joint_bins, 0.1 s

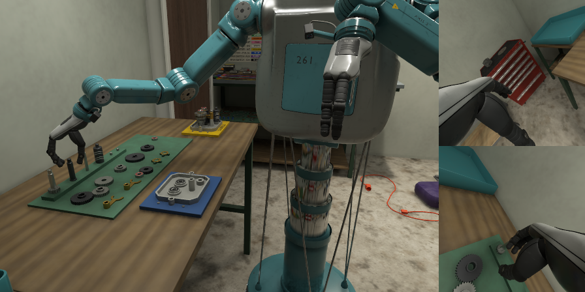R joints 20 40 13 72 11 -69 37, 457 -632 118, 0 0 -100, 56 -83 0, 35, tips 15 22 124, 24 72 125, 6 72 125. L joints 63 18 -54 115 31 -111 63, 468 66 316, 0 0 -100, -100 0 0, 96, tips 15 12 123, 21 -106 124, 4 -106 125. Torso joints 419. Base. Camera 1014 95 471, -85 -38 -37, -40 91 -2

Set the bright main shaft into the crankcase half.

145 130 123 103 129 139 120 94 128 128 128 128 128 128 128 128 128 128 128 128 128 128 128 128 255 128 128 128 128 128 128 128 128 128 128 128 128 128
